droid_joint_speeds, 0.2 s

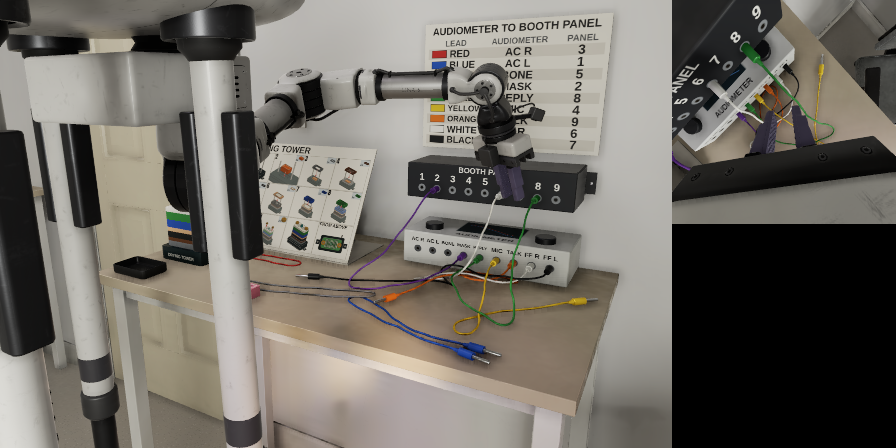R joints -15 108 87 96 -92 -77 -52, 734 -337 216, 30 -19 -94, -52 -85 0, 23. Torso joints 665. Base. Camera -361 -603 438, 82 51 -26, 52 -85 -1

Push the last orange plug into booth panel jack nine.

[-0.59, -0.24, -0.28, 0.64, -0.22, 0.17, 1.43, 0.80, -0.005, 0.000, 0.000, 0.00]
